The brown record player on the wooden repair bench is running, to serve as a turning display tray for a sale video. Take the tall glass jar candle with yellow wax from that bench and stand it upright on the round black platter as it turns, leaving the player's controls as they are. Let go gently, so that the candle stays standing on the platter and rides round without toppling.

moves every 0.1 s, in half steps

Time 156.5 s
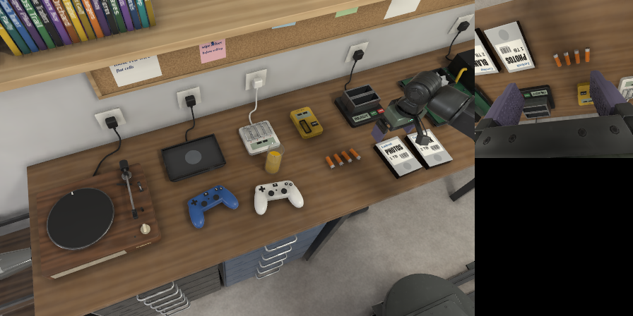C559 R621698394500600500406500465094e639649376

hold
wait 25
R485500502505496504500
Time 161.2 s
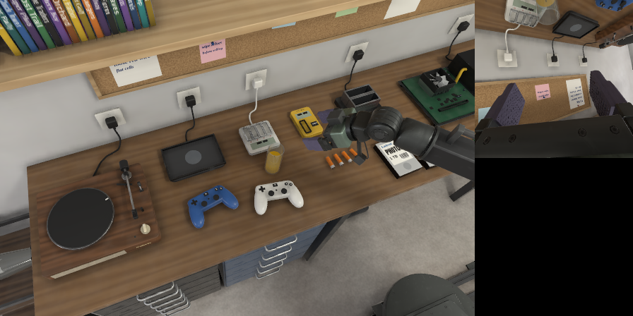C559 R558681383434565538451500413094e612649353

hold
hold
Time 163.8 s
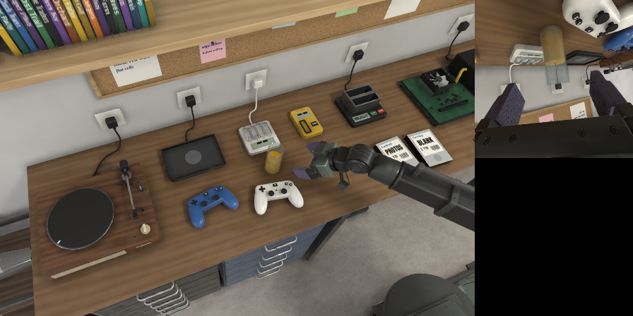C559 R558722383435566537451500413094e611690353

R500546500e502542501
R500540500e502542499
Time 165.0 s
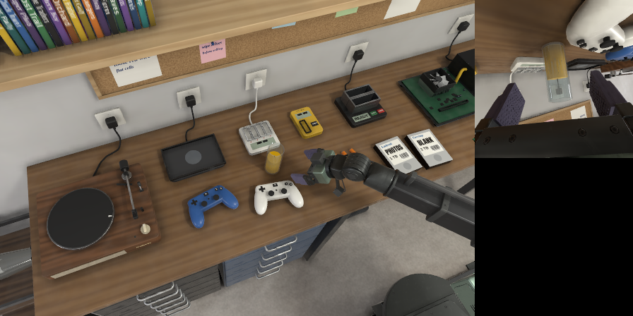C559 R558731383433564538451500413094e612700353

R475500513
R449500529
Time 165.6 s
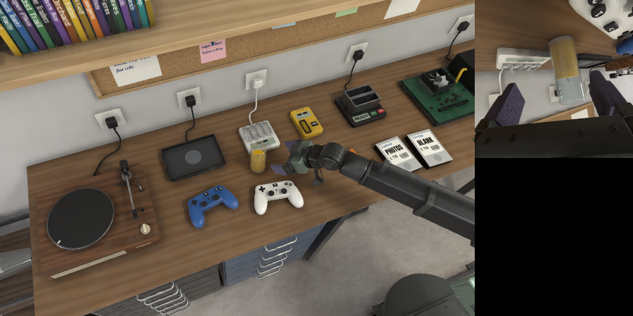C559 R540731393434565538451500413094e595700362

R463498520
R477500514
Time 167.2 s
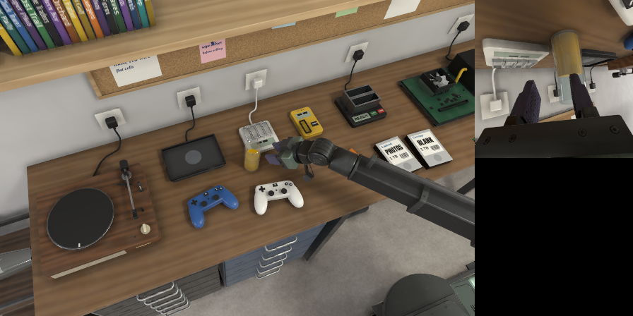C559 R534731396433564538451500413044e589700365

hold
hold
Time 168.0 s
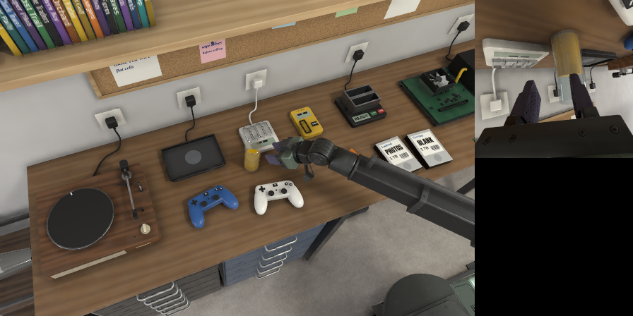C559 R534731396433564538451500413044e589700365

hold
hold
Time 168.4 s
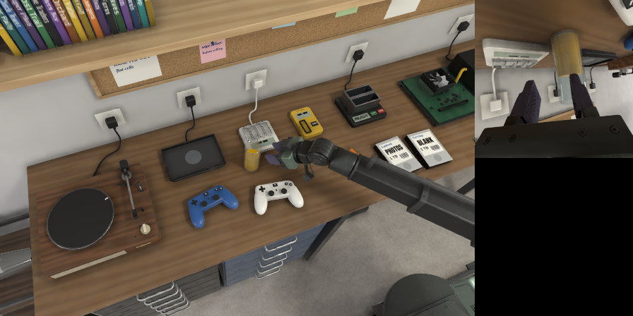C559 R534731396433564538451500413044e589700365

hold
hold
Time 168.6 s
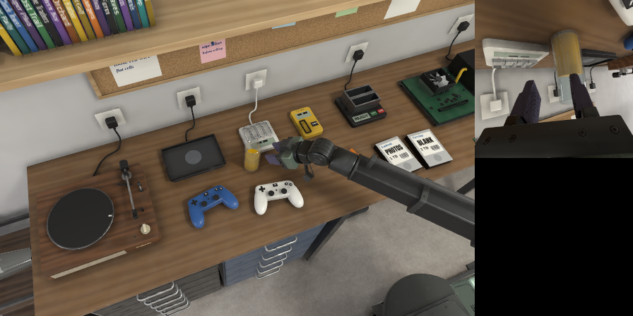C559 R534731396433564538451500413044e589700365

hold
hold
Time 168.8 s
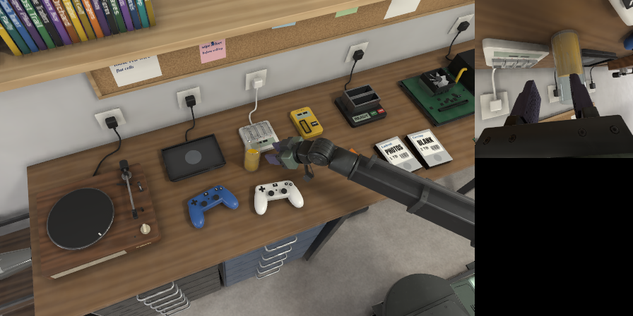C559 R534731396433564538451500413044e589700365

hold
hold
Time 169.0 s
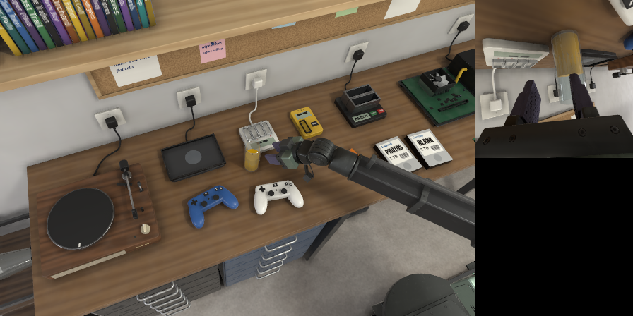C559 R534731396433564538451500413044e589700365

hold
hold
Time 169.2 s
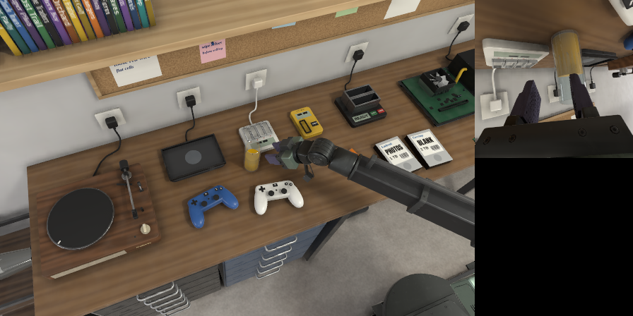C559 R534731396433564538451500413044e589700365

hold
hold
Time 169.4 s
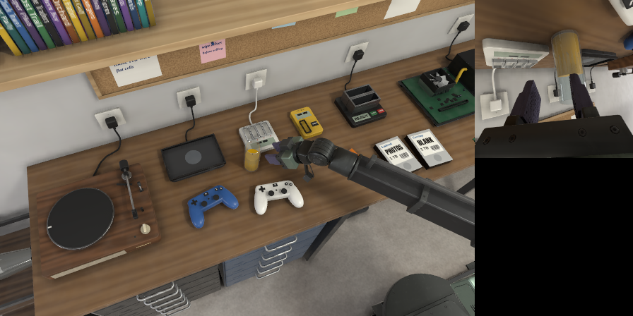C559 R534731396433564538451500413044e589700365

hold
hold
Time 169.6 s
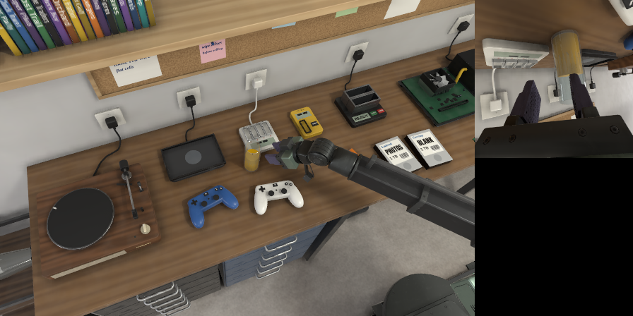C559 R534731396433564538451500413044e589700365

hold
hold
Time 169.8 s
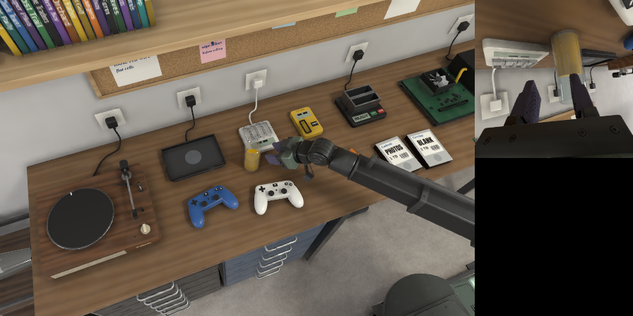C559 R534731396433564538451500413044e589700365

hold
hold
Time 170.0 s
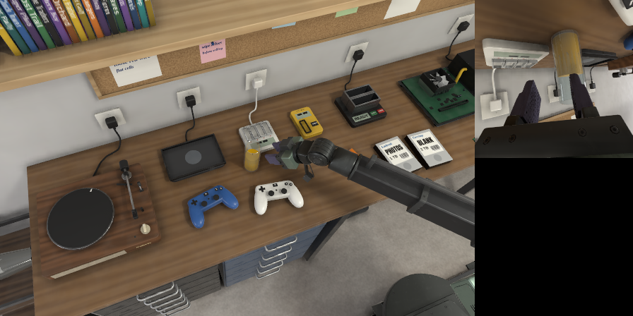C559 R534731396433564538451500413044e589700365

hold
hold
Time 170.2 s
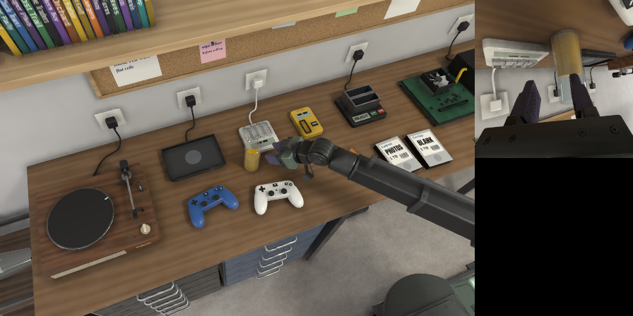C559 R534731396433564538451500413044e589700365

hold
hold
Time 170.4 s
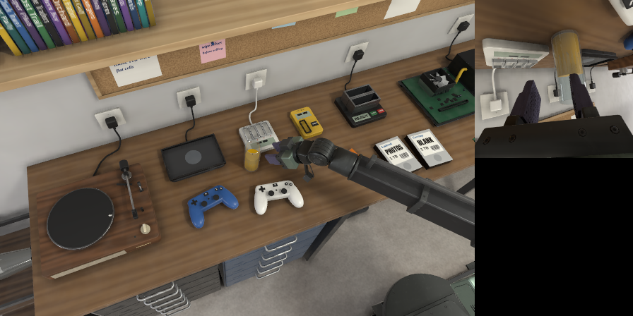C559 R534731396433564538451500413044e589700365

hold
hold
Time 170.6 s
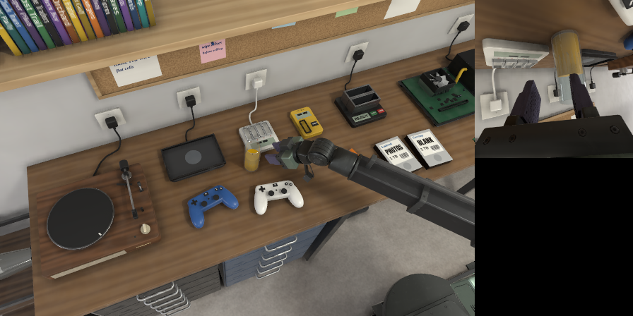C559 R534731396433564538451500413044e589700365

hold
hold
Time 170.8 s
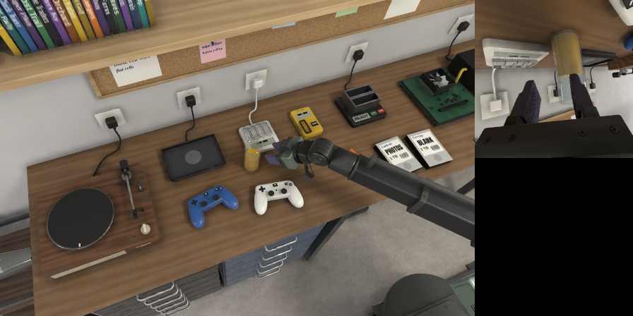C559 R534731396433564538451500413044e589700365

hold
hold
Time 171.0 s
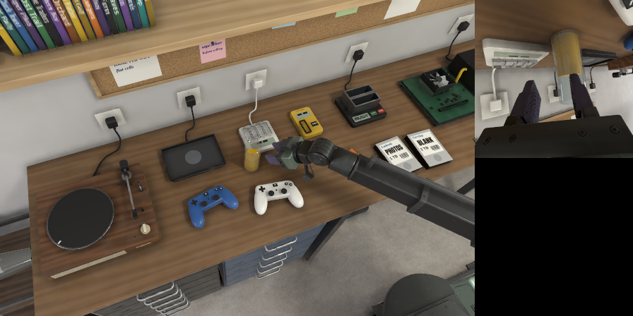C559 R534731396433564538451500413044e589700365

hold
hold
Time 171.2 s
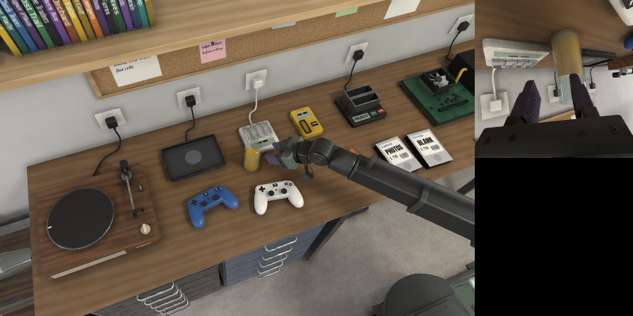C559 R534731396433564538451500413044e589700365

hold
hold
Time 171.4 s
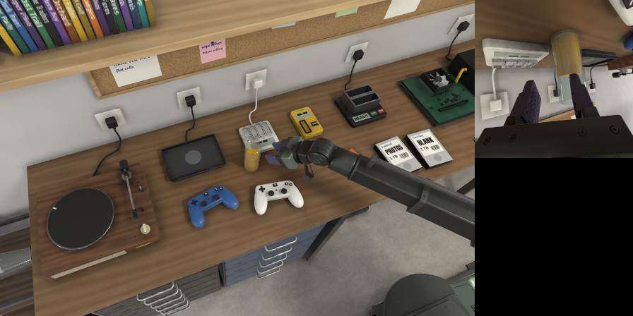C559 R534731396433564538451500413044e589700365

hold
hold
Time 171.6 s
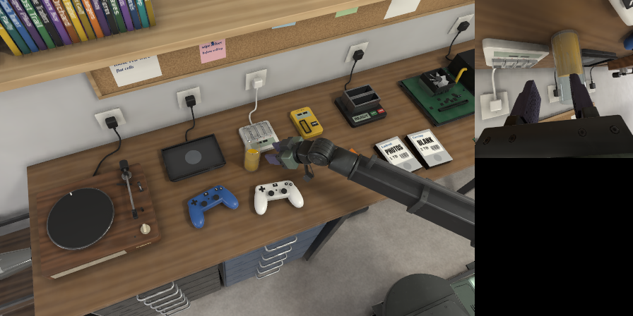C559 R534731396433564538451500413044e589700365

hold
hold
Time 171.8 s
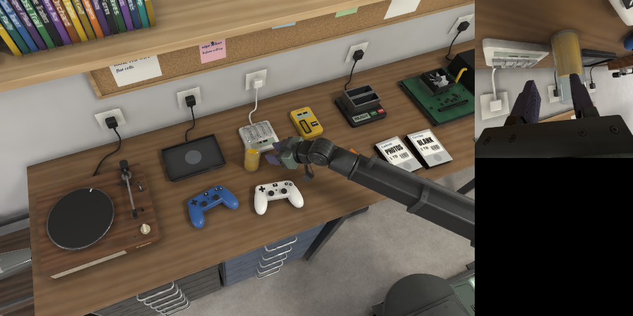C559 R534731396433564538451500413044e589700365

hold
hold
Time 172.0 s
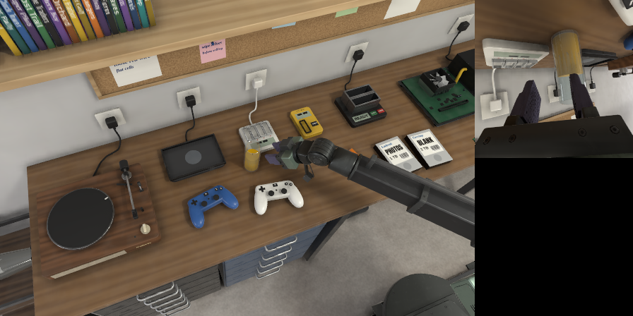C559 R534731396433564538451500413044e589700365

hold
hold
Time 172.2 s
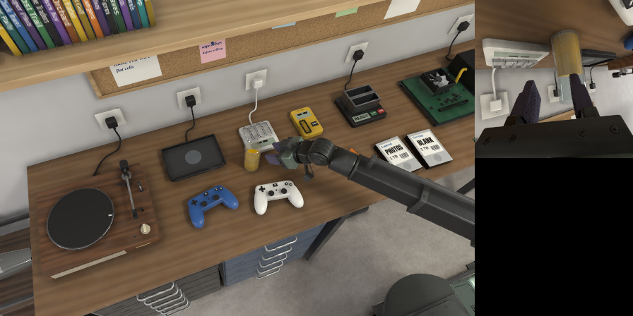C559 R534731396433564538451500413044e589700365

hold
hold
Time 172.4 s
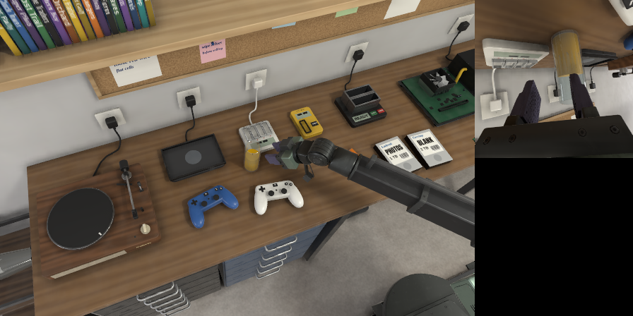C559 R534731396433564538451500413044e589700365

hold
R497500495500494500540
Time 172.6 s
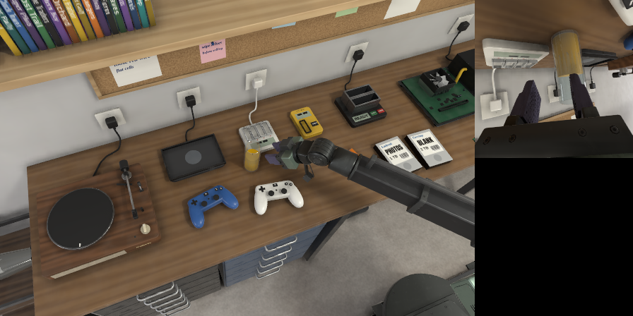C559 R534731396433564538451500413044e589700365

R495500490500490500540
R491500487499488502540
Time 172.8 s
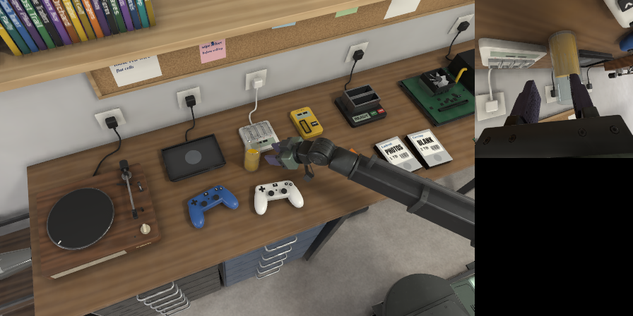C559 R534731395432564536454501411044e589700365

R490500486499488502540
R488500490500488500540
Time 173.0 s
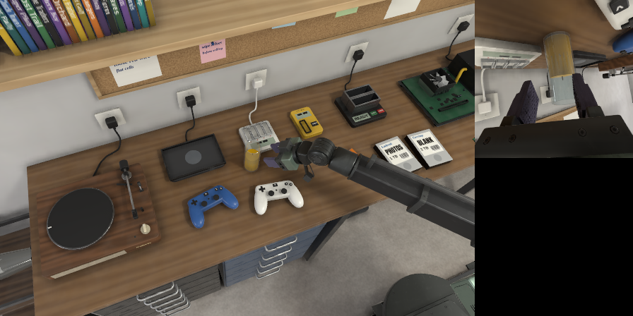C559 R533731393430564532458500409058e589700366

R485502493500490500536
R479502500500494500500
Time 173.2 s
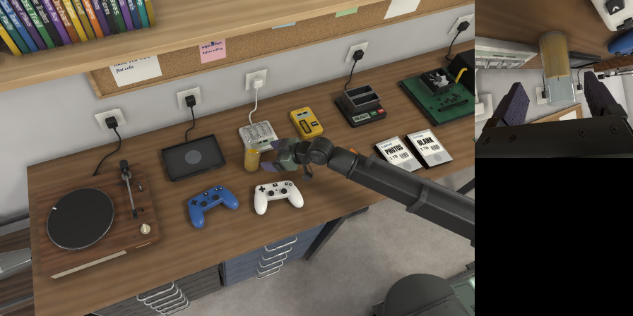C559 R531731393429564529462500408084e588700366

R473500506
R462498514
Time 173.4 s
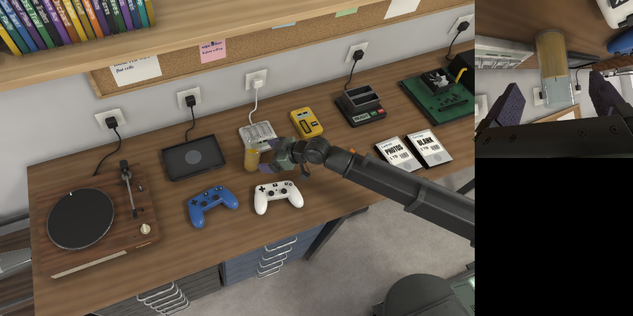C559 R528731393429564529463500407094e585700367

R455500518
R455500518
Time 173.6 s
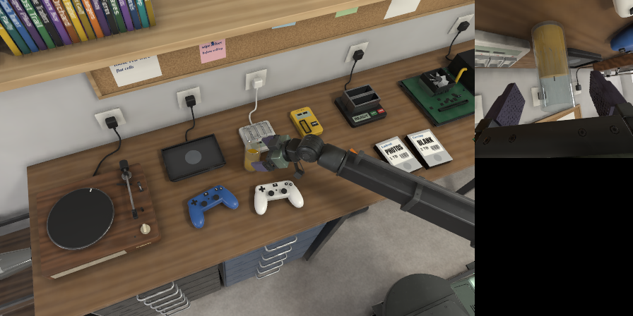C559 R523731395429564529463500407094e580700369

R457498516
R469498513
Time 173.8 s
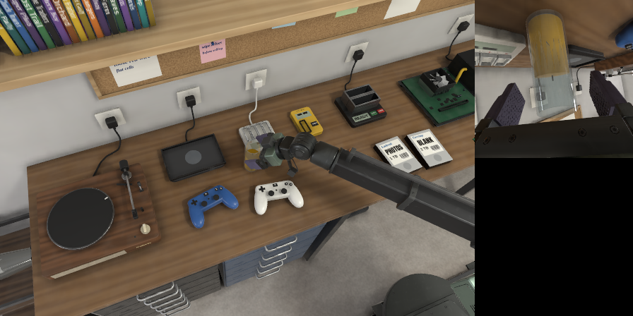C559 R518731397429564529463500407094e575700371

R481500509
hold
